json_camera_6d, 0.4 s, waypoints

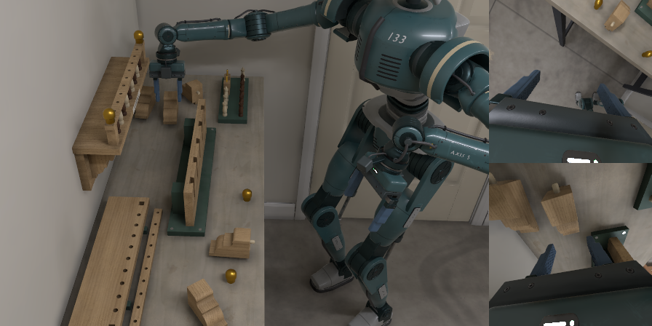R -250 -216 1796, -2 91 42, 100 1 2, 60. L 268 103 1241, -35 79 50, -31 -61 73, 110. Base. Camera 1094, 2 -77 -64
{"right": {"position": [-0.250, -0.216, 1.796], "rotation": [-0.016, -0.424, 0.905, 1.000, 0.007, 0.021], "gripper": 0.060}, "left": {"position": [0.268, 0.103, 1.241], "rotation": [-0.882, -0.097, -0.460, -0.314, -0.606, 0.731], "gripper": 0.110}, "base": [0.000, 0.000, 0.000]}

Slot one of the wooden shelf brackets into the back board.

{"right": {"position": [-0.251, -0.238, 1.806], "rotation": [-0.025, -0.425, 0.905, 1.000, 0.001, 0.028], "gripper": 0.060}, "left": {"position": [0.268, 0.103, 1.241], "rotation": [-0.883, -0.098, -0.460, -0.314, -0.606, 0.731], "gripper": 0.110}, "base": [0.000, 0.000, 0.000]}
